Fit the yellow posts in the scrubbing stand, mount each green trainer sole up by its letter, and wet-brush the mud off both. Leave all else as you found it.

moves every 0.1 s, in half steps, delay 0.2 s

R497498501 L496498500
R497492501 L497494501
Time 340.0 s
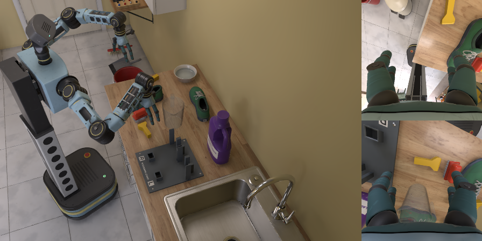C547 R461812547500600500436500577112t519434631i519566631m481566631r481434631e414789497 L420797653500600500565500424112t519566631i519434631m481434631r481566631e349756679

R497478501e502480501 L497480501e502482497
R497460501e502462501 L497460501e502464497
R496446500e502448501 L496446500e502450497
R496440500e502446501 L496440500e502446497
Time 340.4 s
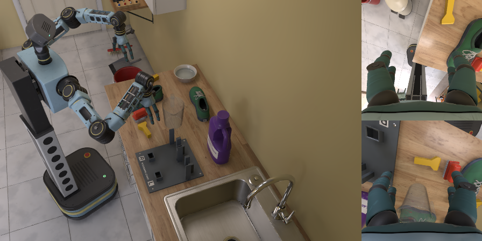C547 R462809547499600500436499577112t519434631i519566631m481566631r481434631e414787497 L421795653500600500564500424112t519566631i519434631m481434631r481566631e349753679

R496444500e500444500 L496446500e503446499
R497460501e498454499 L496460500e502458501
hold
hold
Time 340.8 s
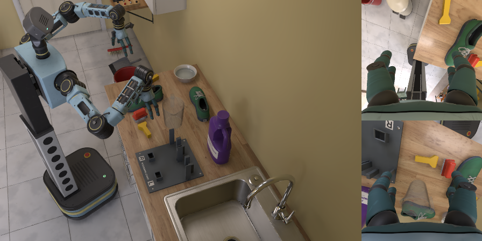C547 R461801547500600500436499577112t519434631i519566631m481566631r481434631e414780498 L420786653500600500564500424112t519566631i519434631m481434631r481566631e349746678

hold
L497498501
hold
hold
hold
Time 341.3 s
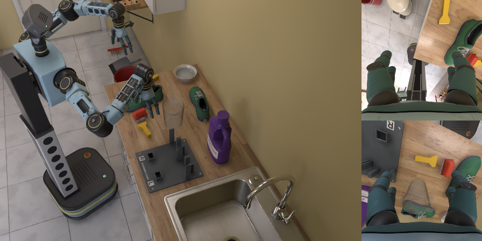C547 R462799547499600500436499577112t519434631i519566631m481566631r481434631e414776497 L421785653500600500565500424112t519566631i519434631m481434631r481566631e349743679

B499497499
B498491496
B497484492
R500500493 B496477489
B495470487
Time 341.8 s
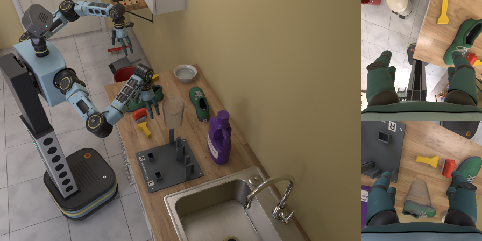C547 R462799543500600500436500577112t519434631i519566631m481566631r481434631e414777493 L423785650500600500564500423112t519566631i519434631m481434631r481566631e352743675

B494465484
B492460481
B491455479
B491450478
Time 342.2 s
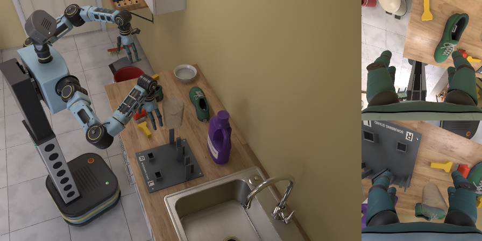C547 R468799522499600500440500580112t519434631i519566631m481566631r481434631e417777475 L434785631500600500560500420112t519566631i519434631m481434631r481566631e364743660

B490447476
B489445474
B489443473
B489442473
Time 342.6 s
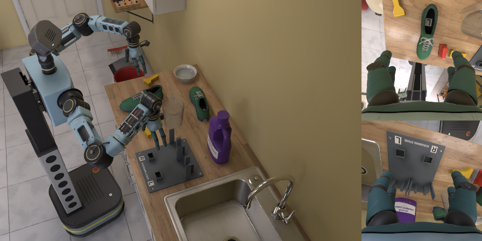C547 R474799491499600500446499584112t519434631i519566631m481566631r481434631e420777448 L448785601500600500554500416112t519566631i519434631m481434631r481566631e381743636

B488442473
B488442473
B489443474
B490446475
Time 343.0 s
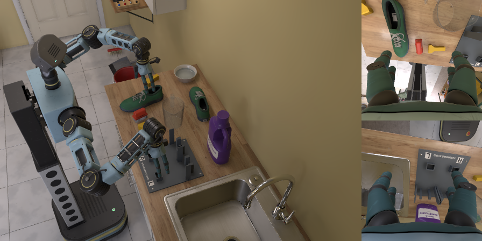C547 R478799455499600500454499589112t519434631i519566631m481566631r481434631e420777417 L461785567500600500546500411112t519566631i519434631m481434631r481566631e397743608

B490449476
B491453478
B492457480
B493462483
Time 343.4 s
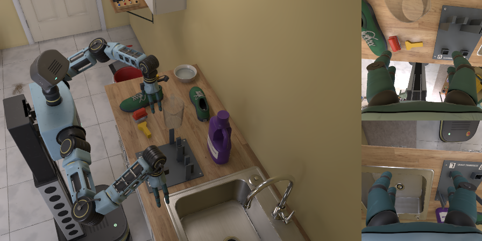C547 R479799423499600501460499592112t519434631i519566631m481566631r481434631e419776389 L470785536500600500540500408112t519566631i519434631m481434631r481566631e409743582

B494467485
B495474488
B496480491
B497487494
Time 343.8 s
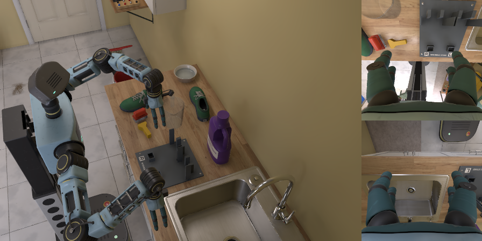C547 R478799403499600501465499594112t519434631i519566631m481566631r481434631e417776372 L475785516500600500535500406112t519566631i519434631m481434631r481566631e416743565

B499494497
hold
hold
hold
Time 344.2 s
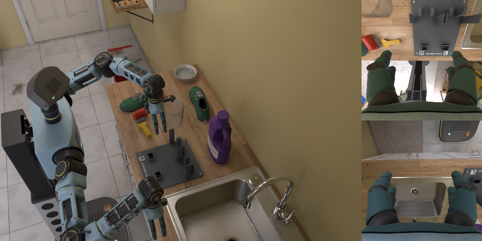C547 R478799398500600500466499594112t519434631i519566631m481566631r481434631e416776368 L476785512500600500534500406112t519566631i519434631m481434631r481566631e418743561

hold
hold
hold
hold
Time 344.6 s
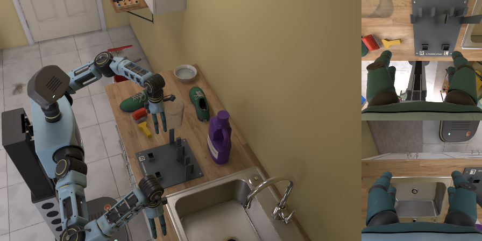C547 R478799398500600500466499594112t519434631i519566631m481566631r481434631e416777368 L476785512500600500534500406112t519566631i519434631m481434631r481566631e418743560

hold
L490500513500486500500t500492500i500508500m500508500r500492500
L485502522498470499500t500488500i500512500m500512500r500488500
L475506539497448501500t500489500i500512500m500512500r500488500
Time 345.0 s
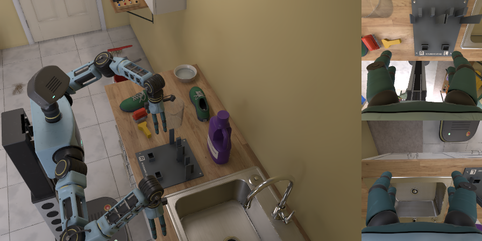C547 R478799398500600500466500594112t519434631i519566631m481566631r481434631e416776368 L476785512500600500536500407112t519564631i519435631m481435631r481565631e418743561

L469510554497430501500t500489500i500511500m500511500r500489500
L463518564496418502500t500489500i500511500m500511500r500489500
L461526568496412502500t500489500i500511500m500511500r500489500
L461538568496410502500t500498500i500504500m500504500r500496500
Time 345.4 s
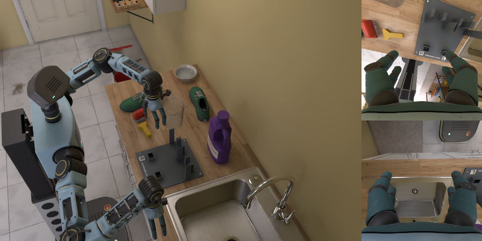C547 R478799398499600500466499594112t519434631i519566631m481566631r481434631e416777368 L472787520500600498566499425083t519549631i519450631m481450631r481550631e414743570

L461548568496408502500t500488499i500519499m500519499r500481499
L460566569496408502500t500498500i500502500m500503500r500497500
L460582569496408502500t500486499i500519498m500519498r500481498e454518568
L460598569496408502500t500503500i500496500m500496500r500504500e454522564
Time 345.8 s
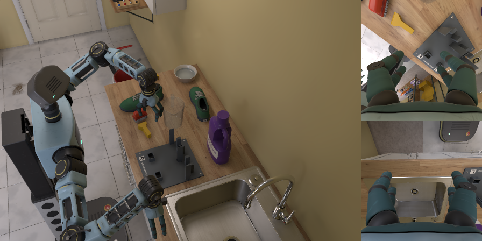C547 R478799398499600501466499594112t519434631i519566631m481566631r481434631e416777368 L466794531501600496595498468059t519539631i519463631m481463631r481537631e407744583

L461610568495408501500t500503500
L462618566495410501500m500491500
L463620564496414502500
L467604553497430501500t500501500
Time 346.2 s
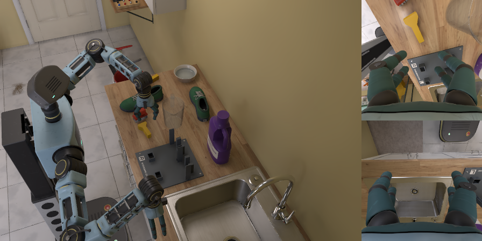C547 R478799398500600500466499594112t519434631i519566631m481566631r481434631e416777368 L460812542503600494598499520063t519540631i519461631m481461631r481539631e400749594

L475578539499446502500
L484546523500468500500
L491522511500484500500
hold
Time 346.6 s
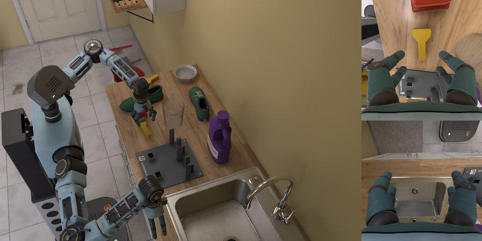C547 R478799399500600500466499594112t519434631i519566631m481566631r481434631e416777368 L456827549504600494585500552065t519541631i519459631m481459631r481540631e395754599

hold
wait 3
L496498502
hold
hold
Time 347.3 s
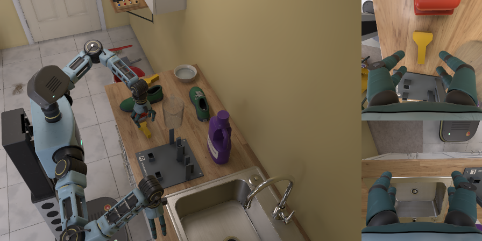C547 R478799398500600500466499594112t519434631i519566631m481566631r481434631e416777368 L456828550504600494584500554065t519541631i519459631m481459631r481540631e395754599

hold
L493512505500502500500
L489526512500504500500
L487546518500506500500
L485558522500508500500
L487564518
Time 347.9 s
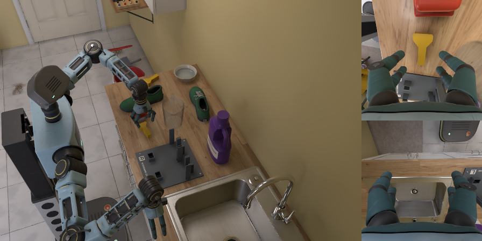C547 R478799398500600500466499594112t519434631i519566631m481566631r481434631e416777368 L455830551504600494585500553065t519541631i519459631m481459631r481540631e394756600

L490562513500506500500e502522504
L494554506e508514498
L496546502
L497530501
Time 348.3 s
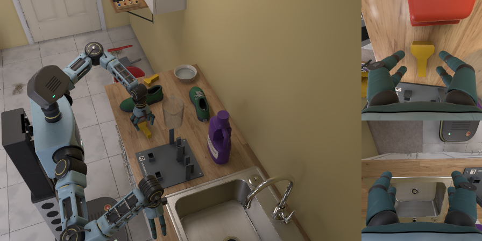C547 R478799398500600500466500594112t519434631i519566631m481566631r481434631e416777368 L454841554503600494586500550065t519541631i519459631m481459631r481540631e395760601

hold
hold
Lt500495500i500504500m500505500r500496500
hold
